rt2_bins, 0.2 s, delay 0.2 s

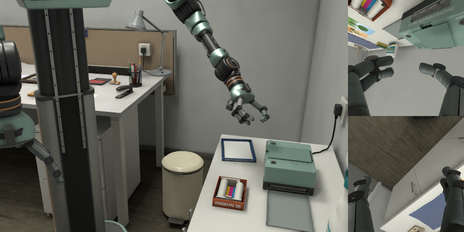R 544 -237 254, 0 0 -100, 0 100 0, 126, tips 0 -75 146, 12 74 147, -12 74 147. L 411 493 192, 82 -6 -57, -3 99 -15, 41, tips 0 31 130, 12 -28 130, -12 -28 130. Camera 1180 -258 607, -81 46 -35, 50 87 0

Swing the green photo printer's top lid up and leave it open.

0 128 128 128 128 128 128 0 128 128 128 128 128 128 128 128 128 129 130 122 94 133 178 166 128 128 128 128 128 128 128 128 128
